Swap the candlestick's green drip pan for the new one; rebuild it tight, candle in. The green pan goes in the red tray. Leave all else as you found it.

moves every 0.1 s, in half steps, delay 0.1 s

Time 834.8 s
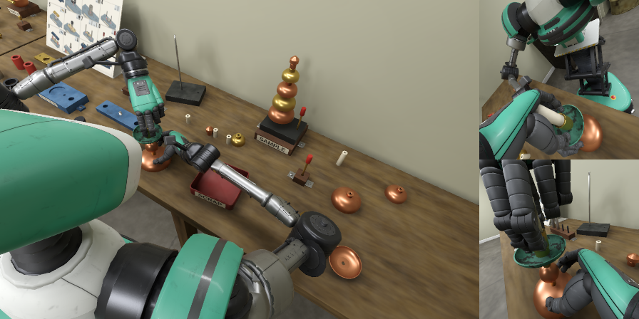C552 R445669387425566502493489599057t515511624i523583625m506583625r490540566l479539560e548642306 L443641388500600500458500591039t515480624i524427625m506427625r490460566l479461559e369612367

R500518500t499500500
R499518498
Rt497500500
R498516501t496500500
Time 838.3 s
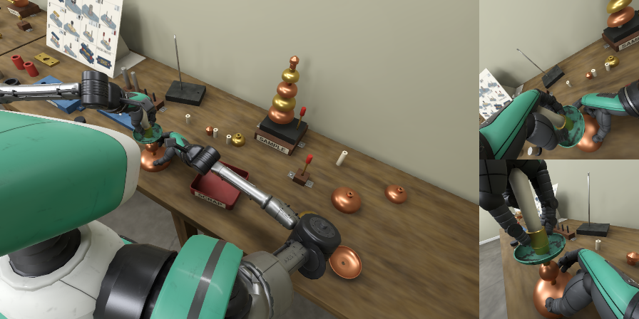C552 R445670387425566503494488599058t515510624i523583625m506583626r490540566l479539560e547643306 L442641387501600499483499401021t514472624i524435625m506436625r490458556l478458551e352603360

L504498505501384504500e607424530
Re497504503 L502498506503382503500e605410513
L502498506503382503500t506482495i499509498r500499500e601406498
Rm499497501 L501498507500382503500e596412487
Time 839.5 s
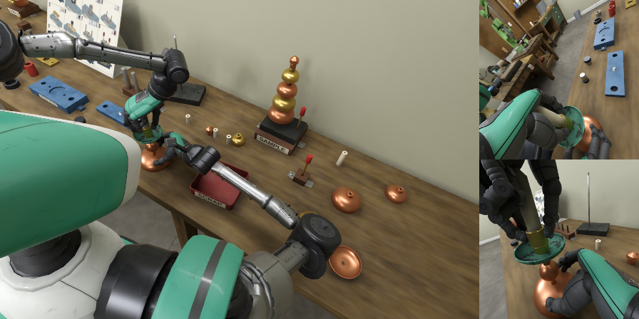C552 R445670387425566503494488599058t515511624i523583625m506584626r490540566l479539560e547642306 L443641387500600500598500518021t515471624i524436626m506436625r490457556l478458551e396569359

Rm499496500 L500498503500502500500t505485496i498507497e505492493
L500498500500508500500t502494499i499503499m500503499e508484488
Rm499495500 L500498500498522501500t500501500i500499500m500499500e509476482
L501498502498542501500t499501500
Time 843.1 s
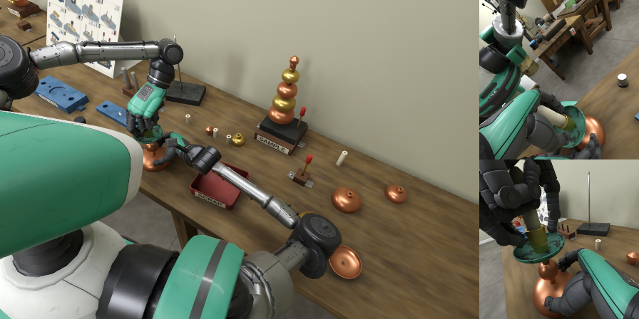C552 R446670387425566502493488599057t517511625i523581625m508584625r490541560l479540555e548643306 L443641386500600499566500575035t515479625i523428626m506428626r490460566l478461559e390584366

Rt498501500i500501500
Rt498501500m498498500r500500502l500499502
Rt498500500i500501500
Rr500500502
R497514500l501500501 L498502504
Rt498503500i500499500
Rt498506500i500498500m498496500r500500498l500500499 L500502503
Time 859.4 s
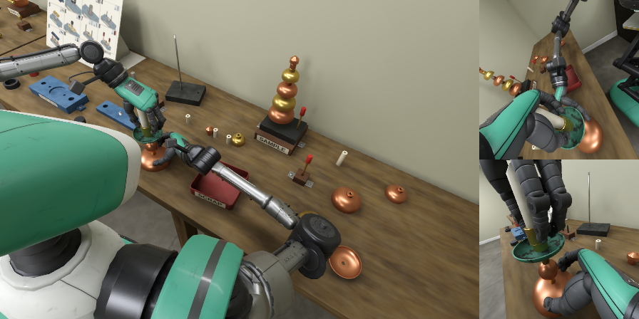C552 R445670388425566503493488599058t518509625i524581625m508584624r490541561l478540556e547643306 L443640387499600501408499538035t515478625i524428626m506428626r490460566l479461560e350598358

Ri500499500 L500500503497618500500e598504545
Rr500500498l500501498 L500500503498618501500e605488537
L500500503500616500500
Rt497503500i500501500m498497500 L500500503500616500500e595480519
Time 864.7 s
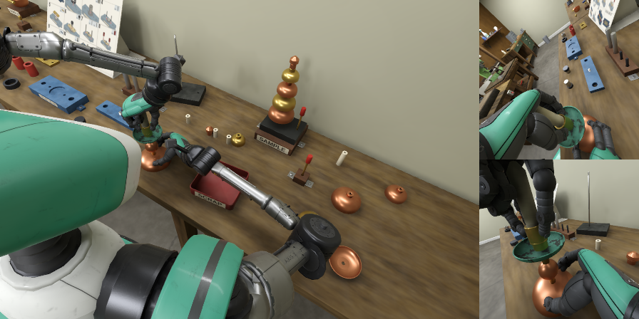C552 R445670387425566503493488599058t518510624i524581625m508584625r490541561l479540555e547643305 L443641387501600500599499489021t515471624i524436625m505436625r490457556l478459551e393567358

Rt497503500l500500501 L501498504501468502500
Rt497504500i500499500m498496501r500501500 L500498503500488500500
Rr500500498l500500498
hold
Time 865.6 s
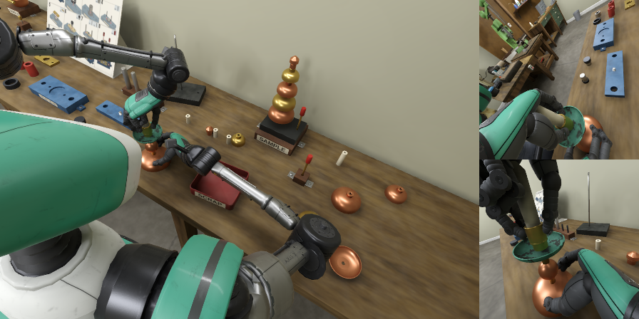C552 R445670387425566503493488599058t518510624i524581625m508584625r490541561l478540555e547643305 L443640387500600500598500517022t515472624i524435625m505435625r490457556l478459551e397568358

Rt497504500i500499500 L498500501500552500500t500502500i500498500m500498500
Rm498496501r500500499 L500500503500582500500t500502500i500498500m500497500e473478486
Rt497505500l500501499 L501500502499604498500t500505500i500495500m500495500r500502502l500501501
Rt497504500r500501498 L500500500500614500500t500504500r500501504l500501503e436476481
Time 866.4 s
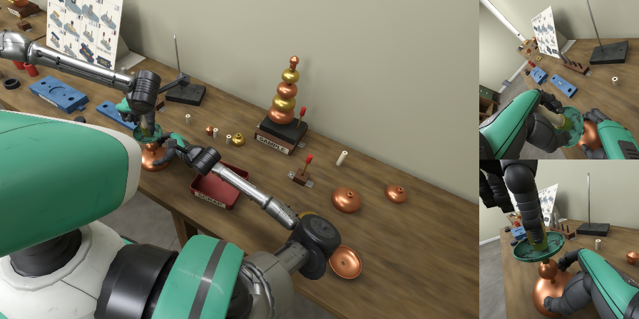C552 R445670387425566503493487599058t518510625i524581625m509584625r490542560l479541555e547643305 L443640387500600500556500417035t515478624i524428626m506428626r490459562l479461555e378562353

Rt497503500 L500500500499616498500r500500502
Rt497505499i500499500m498496500r499500500 L497502503499616498500l500500502
Ri500498500r499501499l501500499 L498502501499612498500r500500502e400564475
Rm498495500r500501498l501501498 L498502501499606498500r500501501
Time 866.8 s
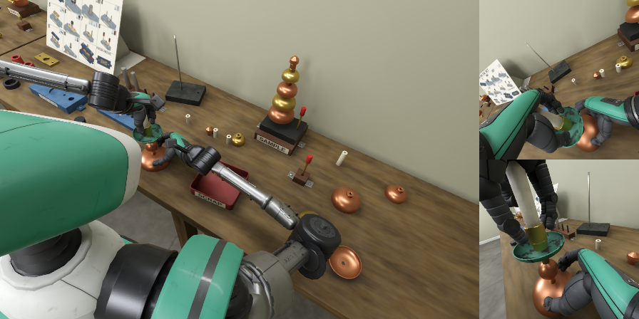C552 R445670387425566503493488599058t518510625i524582625m509584624r490541562l478540556e547643305 L443640387499600500478499403035t515478624i523428626m506428626r490459564l478461558e355573351

Ri500499500m498496501 L500502503499600498500r500501501
Rt497503500i500501500 L500502506497596497500
Rt497502500m498497500l500500501 L500502506497596497500e477566509
Ri500502500r500499501 L497502505497598497500e495578525
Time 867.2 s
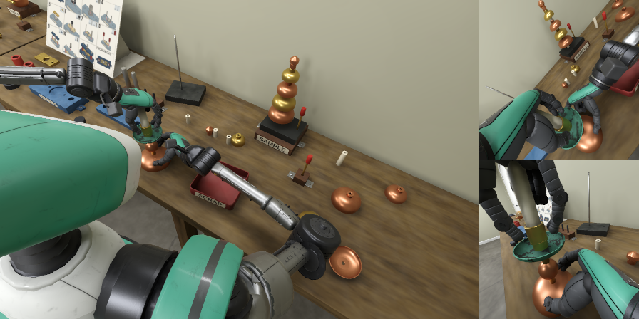C552 R445670387425566503493487599057t518510624i524580625m509584625r490542560l479541554e547643305 L443640386499600501419499441035t515478624i523428626m506428626r490460566l478461559e343584348

Rt497501500r500499502l500499502 L497504505497600500500e514574538
Rm498498501r500499502 L498504504497606500500
R500516500r500500502l500499502 L500502503497612500500
L500498503497616500500e572512551
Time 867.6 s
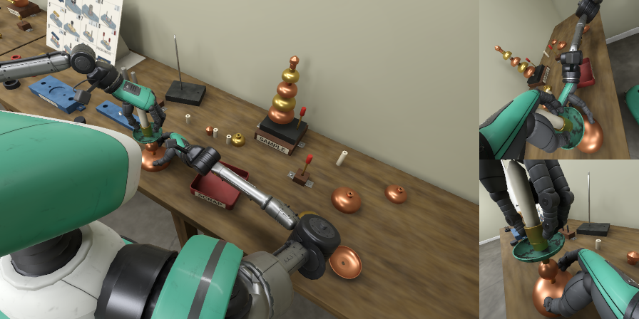C552 R445670387425566503493488599058t518510624i524582625m509584624r490541561l479540556e548643306 L443641387499600500400499507035t515478624i523428626m506428626r490460566l478461559e345597354

Rr500500501 L501500502497616500500
Rt497503500m498497501 L501502502497616500500e597502549
L500504503497618500500e601498542
Rr500500499l501501499 L500502503498618501500e600488531
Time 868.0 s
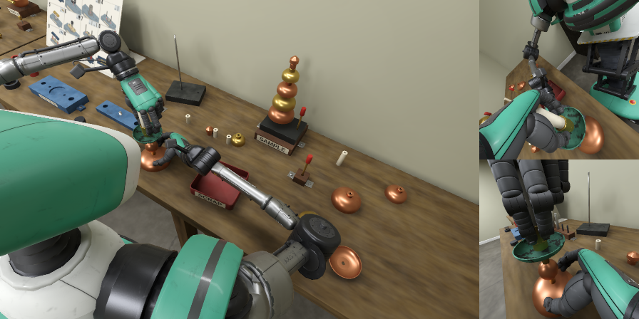C552 R445670387425566503493487599059t518509624i524582625m509584624r490541563l478539557e547643305 L443640387500600500436500577035t515478624i523428626m506428626r490460566l478461559e361599364

L500500503500618500500
L500500503501616502500e591478515
L500500503500616503500e587438500
Re497504503 L498498504500606503500e572410486
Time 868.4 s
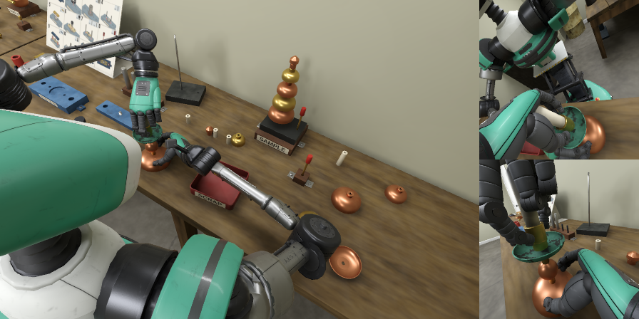C552 R445670387425566503493487599058t518509624i524582625m509584625r490541562l479540556e547643305 L443641387502600500513500599035t515478624i523428626m506428626r490460566l478461559e379597369

L497498503500578503500e551428483
L497500503501548502500e525458486
L498500504501522502500
L498498504
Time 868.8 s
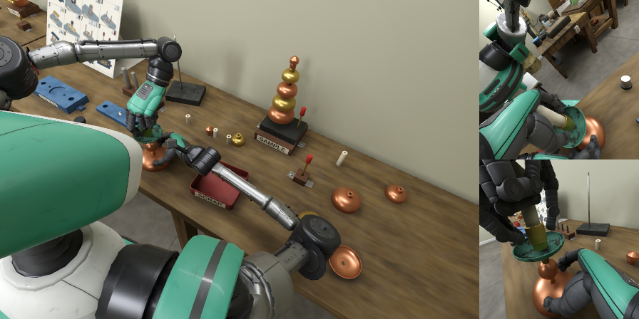C552 R445670387425566504494487599058t519510624i524582625m509584625r490541562l479540556e547643305 L443640387500600499564500577035t515478624i523428626m506428626r490460566l478461559e390584366

hold
hold
L500502503t500498500i500502500m500502500
L500502506500498500500t500495500i500506500m500506500
hold
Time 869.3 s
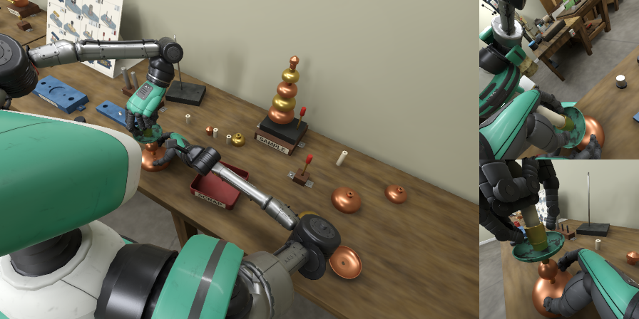C552 R445670387425566503494487599058t519509624i524582625m509584625r490541562l479540556e547643305 L443640387500600500567500575034t515478624i523428626m506428626r490460566l478461559e390583366

L500500503500498500500t500496500i500506500m500506500
L500500500500498500500t500496500m500506500
Lt500496500i500501500m500500499
L500502503500496500500t500497499i500503499m500502499
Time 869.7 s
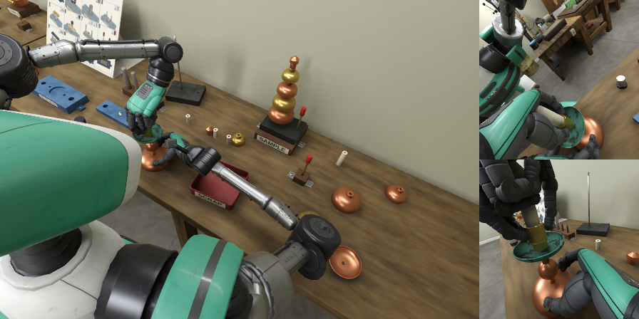C552 R445670387425566503494487599058t519510624i524582625m509584625r490541562l479540556e547643305 L443640387500600500566500576024t515473624i524434626m506434626r490460566l478461559e390584366

L500502503500490500500t500490497i499506498m500505497r500500498l501500499
L500502503500472500500t501485495i499510497m499509497r500500497l501500497
L500500503500450500500t502484495e482502500
L500500503500420500500i499510497m499509497r500500497
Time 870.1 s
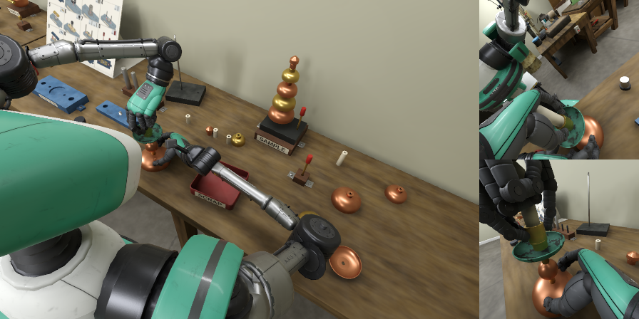C552 R445670387425566503493487599058t519510624i524582625m509584625r490541562l479540556e547643305 L443640387500600500559500581022t515471624i524435625m506435625r490460564l479461558e390584366

L500500500502398499500r500500497l500500498e442496494
L500502500502386499500l501499498
R497518500 L500500500500384500500r500500497l501499498e405514486
R497516500 L500500503500384500500t501483496i498508498m500507498l500499498e398528484
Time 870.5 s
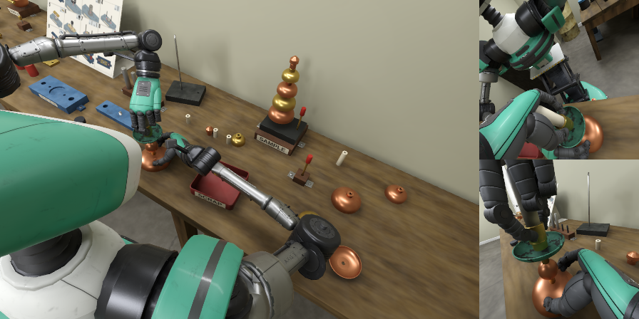C552 R445670387425566503493487599058t519510624i524582625m509584625r490541562l479540556e547643305 L443640387499600501498499600021t516472624i525436625m506436625r491460561l479460555e379584365

L498502501500384500500t501483495r499500497l500500498
Rt497504500i500499500 L500502500502384499500e399502458
L501502502502384499500r500499498l500499498
L501502502502384499500e421480444
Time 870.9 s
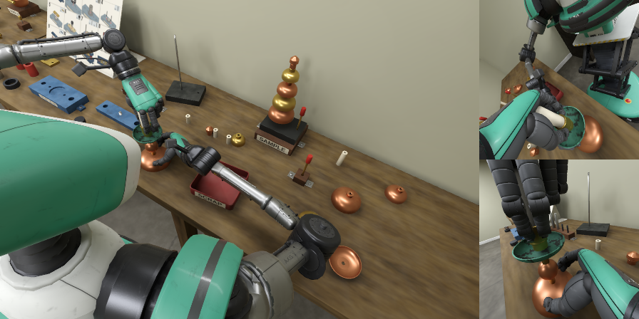C552 R445670388425566503493487599059t518509624i524582625m509584625r490541562l479540556e547643305 L443640387499600500426499567021t515472624i524436625m506437625r490460558l479460553e359587360

Rt497503500 L501500502500386500500
Ri500501500 L503500500500394497500m500506498r499498499l500499499e455462447
Rt497502500m497498500 L503500500502402499500
L503500500500410500500
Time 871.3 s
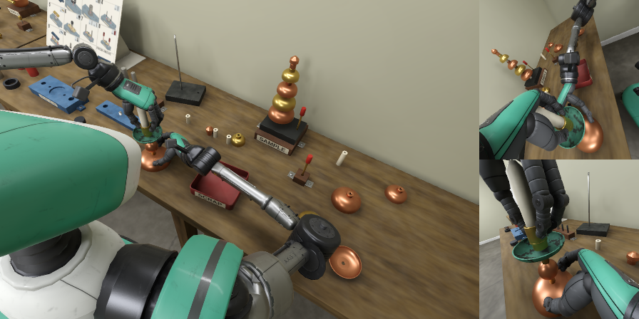C552 R445670387425566503493487599058t518509624i524581625m509584625r490541562l479540556e547643305 L443640387499600500400499495021t514473624i524437625m506437625r490459557l478458551e346582349

Rr500500501 L503500500500414500500e509448474
Rt497505500i500499500m498497501r499500500 L501500502501418502500e514466488
Rm498496501r499500499l500500499 L501502502500416503500t506483495r500499500e519486507
Rt497506500i500498500r500501498 L503500503500410503500e529500525
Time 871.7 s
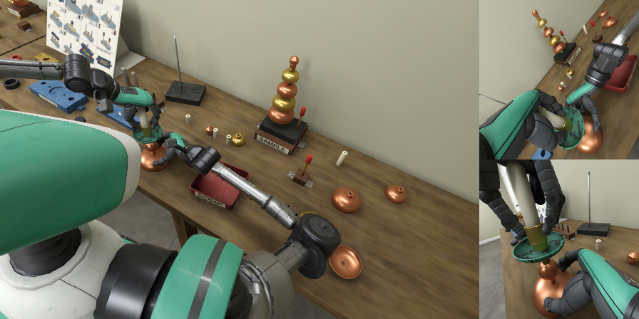C552 R445670387425566503493488599059t518509624i524582625m508584624r490541562l479540556e547643305 L443640387500600500421500439021t512472624i524437625m506436625r490458556l478458551e345573344

Rt497505500i500499500r500501498l500500498 L503500503501402502500e544506539
Rt497504500m498497500 L503500503503392503500
Rt497503500i500501500 L503500503501386504500
Rm498498501r500500501l500500501 L503498503501384504500
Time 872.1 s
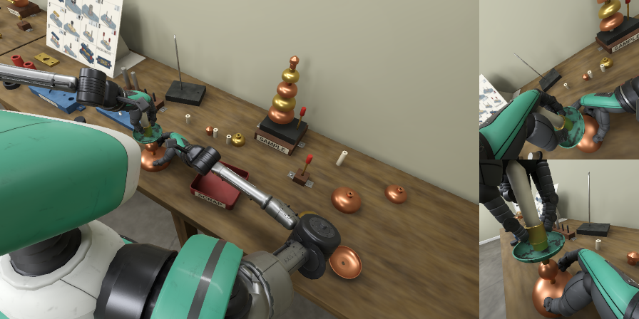C552 R445670387425566503493488599058t518509624i524580625m508584625r490541560l479540554e547643305 L442640387501600499476500403021t514472624i524436625m506436625r490457556l478458551e353572349

Rt497502500 L503500503500382503500e620466527
Ri500501500r500499502l501500502 L501498504500382503500
L503498503501392504500
R498516501t497503500 L501498502501418504500e574494510
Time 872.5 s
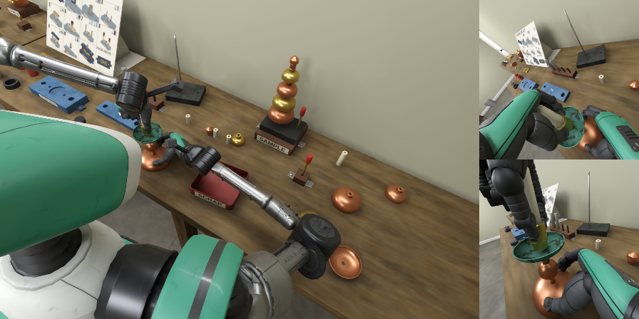C552 R445670387425566503493488599058t518510624i524581625m508584625r490541561l478540555e547643305 L443640387501600500553499416021t516472624i524436625m506436625r490457556l478458551e375566355

Rm498497500 L501498502500448503500i498510497e551488499
Rt497505500i500499500m498497500r500500499l500500499 L500496503498476501500
R499516498t497506500i500498500m498496500r500501498
Rt497507500l500500498
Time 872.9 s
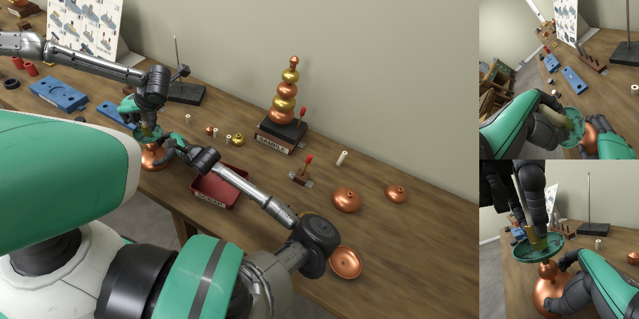C552 R445670387425566503493488599058t518509624i524582625m508584625r490541562l479540556e547643306 L443640387500600500583500444021t517472624i524435625m506436625r490457556l478458551e386564355

Rt497506500r500501498l500501498 L501500502500500500500
Rt497505500m498496500 L501500502t500484495m501507497
Rt497504500i500501500m498497500l500500499 Lt500483495
R513500500t497501501i500504501m498499501r500500501l501499501 L500490503t500481495i498511497m500508497
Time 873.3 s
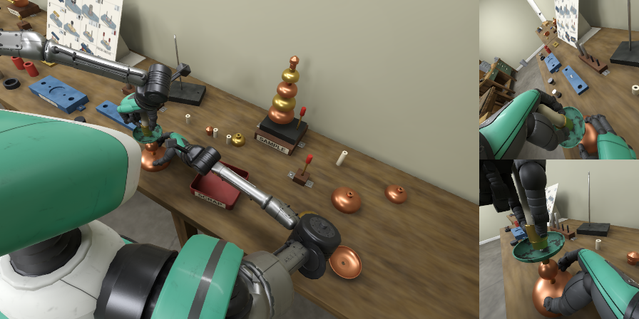C552 R445670387425566503493488599057t518510625i524580625m508584625r490542560l478541554e547643305 L443640387500600500583500445021t517472624i524435625m506436625r490457556l478458551e386564355

R534478500t497492501i500512501m498508501r500499503l501498503 L500476503
R558452501t497483500i500517501m498514501r500498504l500499502 L491468518
R568430500t499483499i500516499m499516500r500498504l500500502 L479466534t501481494
R552424500500496484500r500499503l500500502 L463476555
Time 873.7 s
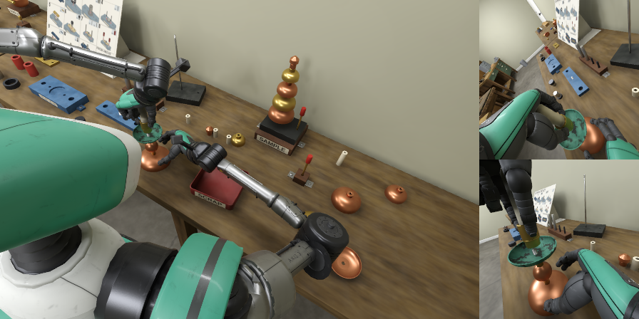C552 R451666387425567502493489599074t515502626i524592627m507591626r490541562l479539556e551638304 L442636389500600500583500444020t516471624i523436626m506436625r490457556l478458551e385563355

R523422502500492463500i500504499 L453488571
R488418502502488443500r500501501l500500502 L448498581e475512505
R469414503503486432500r500501501l500500502 L445502583e478512505
R447422503503486429500 L446500582e481514506
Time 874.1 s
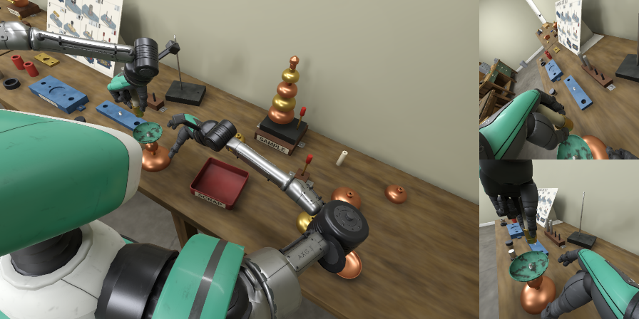C552 R458651387441581500487491599094t515492624i524601625m506601625r490540565l479539558e554625307 L434633402500600500583500445020t516471624i523436626m506436625r490457556l478458551e379565355

R430442501503486429500 L448500581
R425470501503488435500 L451500575
R429490500503490445500 L456498566e485528516
R452502499503494466500 L472498542e489526515
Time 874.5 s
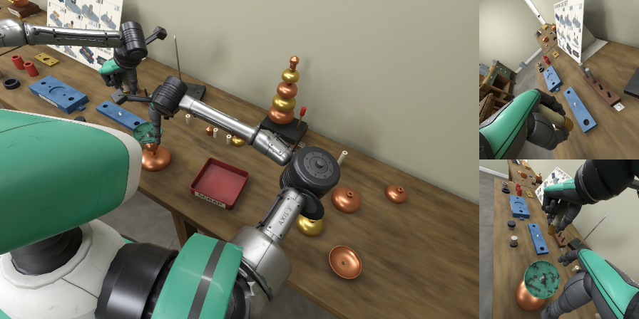C552 R447640388486599498475498597094t515492624i524601625m506601625r490540566l478539559e537607327 L424633419500600499583500444020t516471624i523436626m506436625r490457556l478458551e376569357

R477502498 L489498518
hold
hold
R502500499500500500500
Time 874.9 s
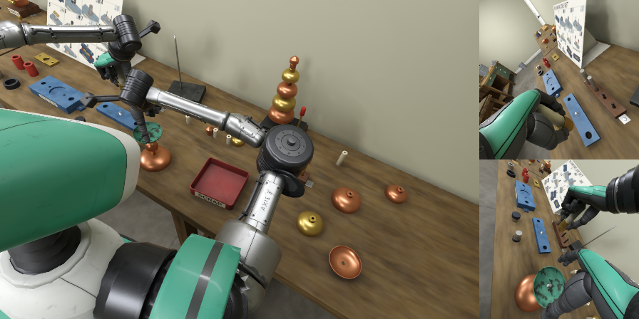C552 R441640388501600499472502596094t515492624i524601625m506601625r490540566l479539559e527602332 L420633424500600500583500444020t516471624i523436626m506436625r490457556l478458551e374572359

hold
hold
L500498497
hold
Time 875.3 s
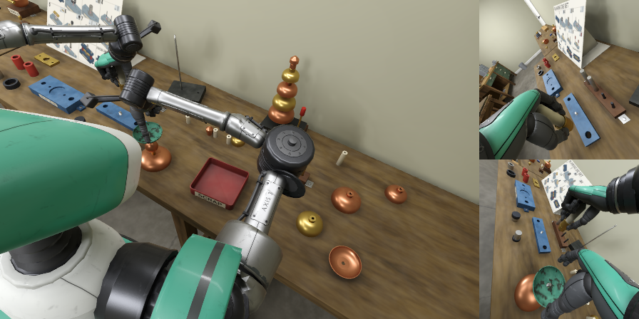C552 R442640388501600499472502596094t515492624i524601625m506601625r490540566l479539559e527602332 L420633424500600500583500444020t516471624i523436626m506436625r490457556l478458551e374572359

Lt500481494
L499498498
hold
hold
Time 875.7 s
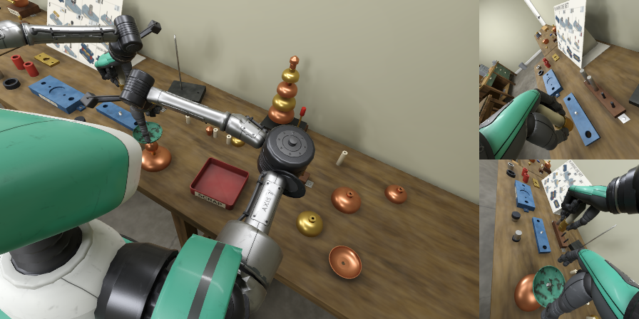C552 R442640388501600499472502596094t515492624i524601625m506601625r490540566l479539559e527602332 L420633424500600500583500444020t515471624i523436626m506436625r490457556l478458551e374572359

R502512499
R503524497
R503532497
R500528497
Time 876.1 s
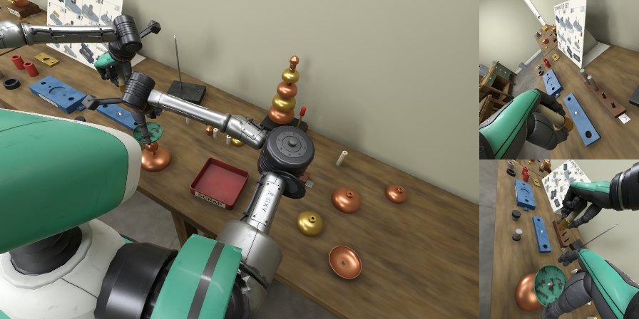C552 R442643388501600499473502596094t515492624i524601625m506601625r490540566l479539559e528604332 L420633424500600500583500444020t515471624i523436626m506436626r490457556l478458551e373572358

R499518498
hold
hold
hold
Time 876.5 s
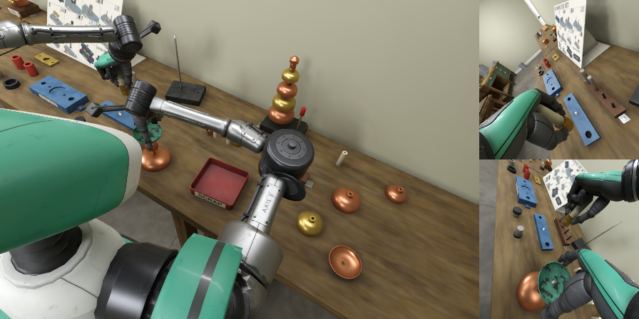C552 R442647387501600499472502596094t515492624i524601625m506601625r490540566l479539559e528605332 L420633424500600500583500444020t515471624i523436626m506436626r490457556l478458551e374572358

Rt500504500i500495500m500495500
hold
Rt500504500i500495500
Rt500504500i500496500m500495500
Rt500504500i500495500m500495500
Rt500504500m500495500
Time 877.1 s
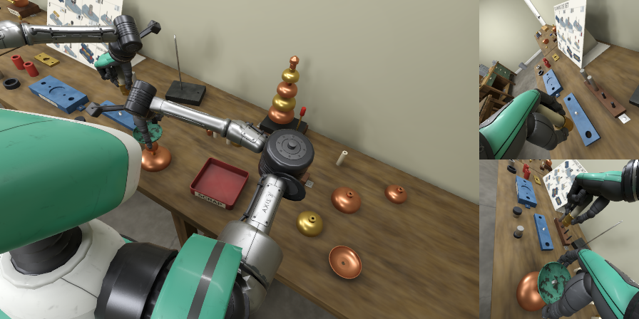C552 R442647387501600499472502596083t515497625i524595625m506596625r490540566l479539559e528605332 L420633424500600500583500444020t515471624i523436626m506436626r490457556l478458551e374572358

Rt500504500i500501500m500495500
Rt500499500i500501500m500495500
Rt500501500i500499500m501500500
Rt500506501i500496501m500498500r500500499l500500499
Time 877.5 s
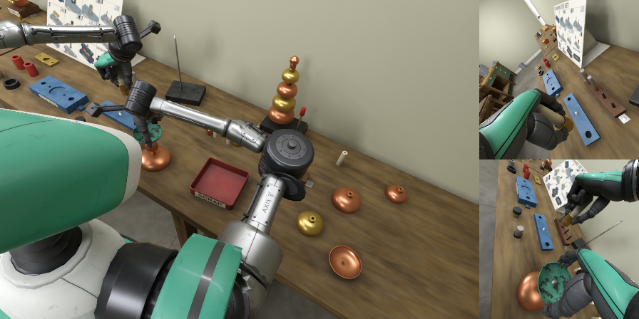C552 R442647387501600499472502596078t515500624i524594625m506591626r490540566l479539559e528605332 L420633424500600500583500444020t515471624i523436626m506436626r490457556l478458551e374572358

Rt500512501i500494501m500496500r500500497l501500497
Rt500513501i500494501m500495500
Rm500494499r500500497
Ri499494500r500500497l501500498
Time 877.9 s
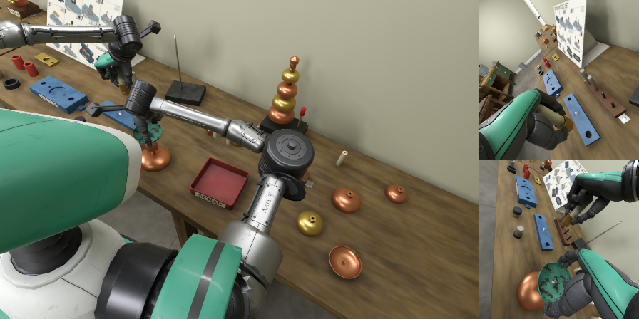C552 R442647387501600499472502596076t515501625i524592626m506591626r490540563l479539557e528605332 L420633424500600500583500444020t515471624i523436626m506436626r490457556l478458551e374572358

Rl500500498
Rr500500497l500500498
Ri500495500m500495500r500500497l500500498
hold
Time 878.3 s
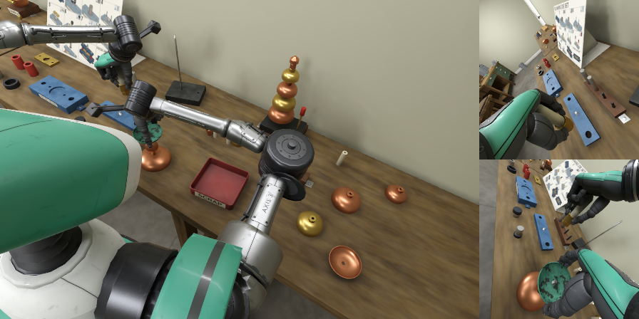C552 R442647387501600499472502596075t515501625i523591626m506590625r491540560l479539555e528605332 L420633424500600500583500444020t515471624i523436626m506436626r490457556l478458551e374572358

Rt501511500r499501497l500501498
hold
hold
Rt501511501r500501499l500501499
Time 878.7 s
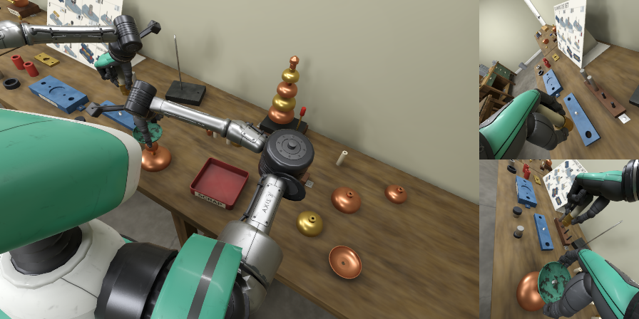C552 R442647387501600499473502596075t515501624i524592625m506591625r490541557l479540552e528605332 L420633424500600500583500444020t515471624i523436626m506436626r490457556l478458551e374572358

R500488500
R500470500
R513462510r500502499l500501499
R533468527
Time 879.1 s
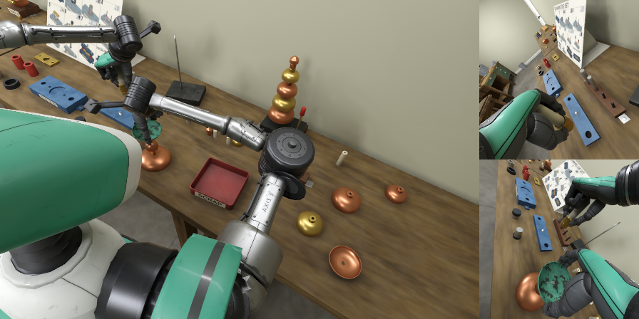C552 R442643388501600499472502596075t515501625i524592625m506591625r490542556l478541551e528604332 L420633424500600500583500444020t515471624i523436626m506436626r490457556l478458551e374572358

R559484547
R574502560500498500500
R587516563
R592522559
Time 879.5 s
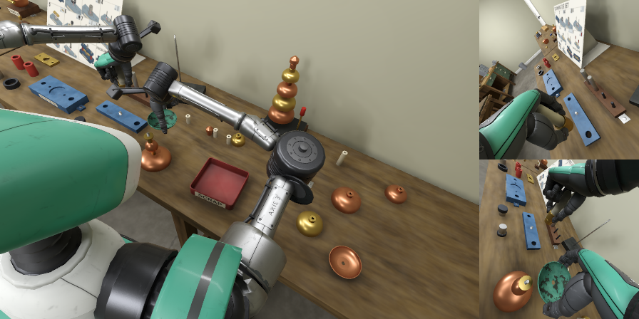C552 R454641397501600498472502596075t516501625i524592625m506591625r490543556l478542551e532604330 L420633424500600500583500444020t515471624i523436626m506436626r490457556l478458551e373572358

R596526542
R599530518
R595534485500498500500
R584534450
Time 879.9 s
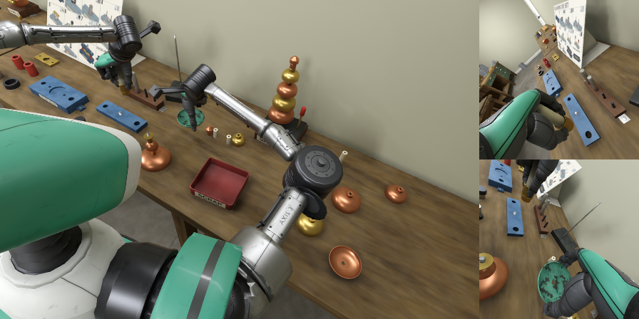C552 R474647404501600498472502596075t516501625i524592625m506591625r490543556l478542551e541608324 L420633424500600500583500444020t515471624i523436626m506436626r490457556l478458551e373572358

R562530421500498500500
R539524401
R520520394500498500500
R511518389
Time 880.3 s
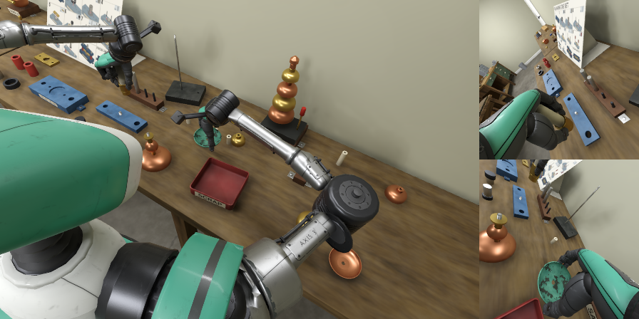C552 R485653388501600499470501596075t516501625i524592625m506591625r490543556l478542551e554611310 L420633424500600500583500444020t515471624i523436626m506436626r490457556l478458551e374572358

R513520392
R524524396
R540526414
R553526439498498501500
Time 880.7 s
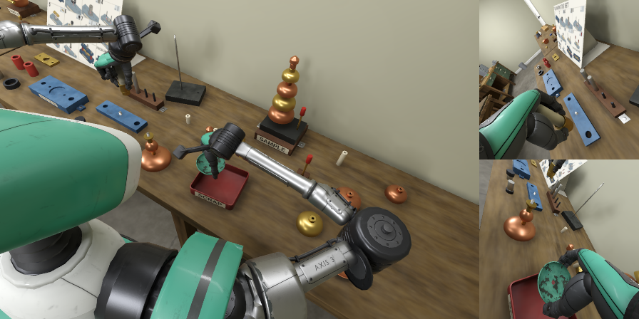C552 R489658367501600499470501595075t516501625i524592625m506591625r490543556l478542551e563613294 L420633424500600500583500444020t515471624i523436626m506436626r490457556l478458551e373572358

R548520467t499511501
R525510486 Lt502481494i498512496
hold
R498498501499500498500
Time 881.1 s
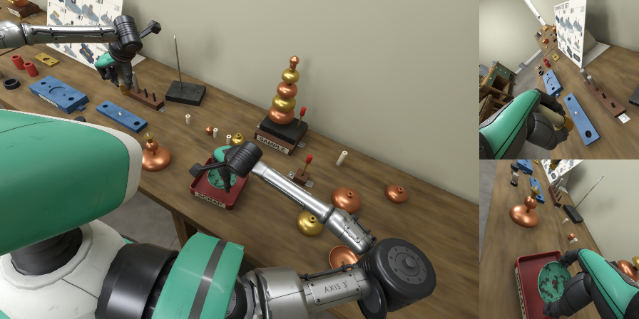C552 R497662361500600499469501595075t515501625i524592625m506591625r490543556l478542551e568613281 L420633424500600500583500444020t515471624i523436626m506436626r490457556l478458551e373572358

hold
hold
hold
hold
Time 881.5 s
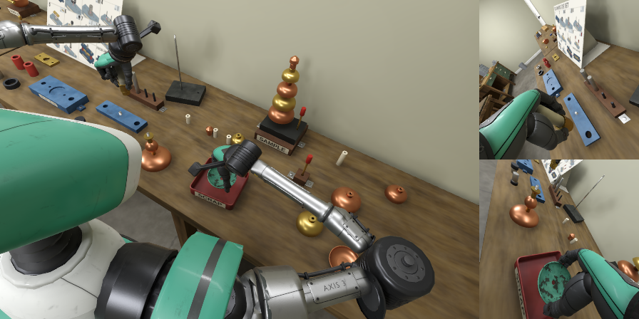C552 R497662361501600498469502595075t514501625i524592625m506591625r490543556l478542551e567613281 L420633424500600500583500444020t515471624i523436626m506436626r490457556l478458551e373572359

R502518499
R503540497t501511501m499494500
R503552497
R502546499e498508501
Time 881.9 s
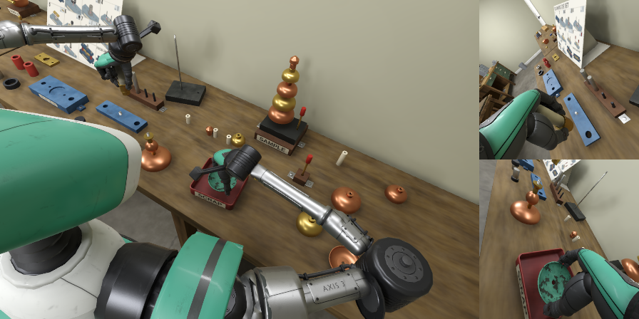C552 R497667361501600498469502595075t515501625i524592625m506591625r490543556l478542551e567615281 L420633424500600500583500444020t515471624i523436626m506436626r490457556l478458551e374572358

R502530499
hold
hold
hold
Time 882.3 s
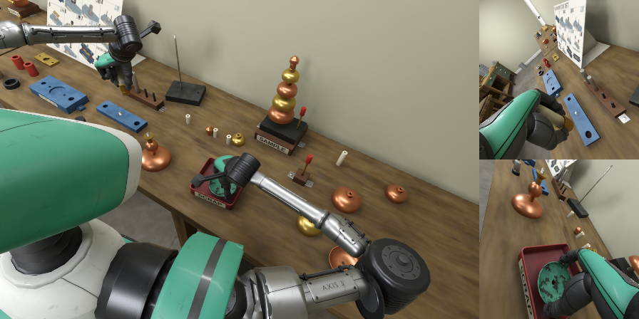C552 R498672361501600498469502595075t515501625i524592625m506590625r490543556l478542551e567616281 L420633424500600500583500444020t515471624i523436626m506436626r490457556l478458551e374572358

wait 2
R500502500
R500508500
R499510498
R499510498
R499510498
